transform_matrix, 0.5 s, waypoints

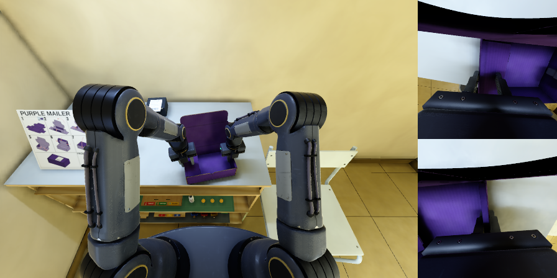R 505 -109 27, 1 0 -100, 21 -98 1, 9. L 457 102 67, 2 -12 -99, 21 -97 12, 37. Base. Head 0 50. Camera 49 1 741, 64 0 -77, 0 -100 0
right matrix: 0.978 0.208 0.013 0.505 0.208 -0.978 -0.003 -0.109 0.012 0.006 -1.000 0.027; gripper: 0.009
left matrix: 0.977 0.211 0.024 0.457 0.212 -0.970 -0.117 0.102 -0.002 0.119 -0.993 0.067; gripper: 0.037
base: 0.000 0.000 0.000
head: 0.001 0.880

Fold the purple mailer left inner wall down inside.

right matrix: 0.978 0.209 0.008 0.504 0.209 -0.978 0.002 -0.107 0.009 0.000 -1.000 0.025; gripper: 0.000
left matrix: 0.978 0.208 0.001 0.457 0.208 -0.978 0.003 0.105 0.001 -0.003 -1.000 0.028; gripper: 0.036
head: 0.002 0.877
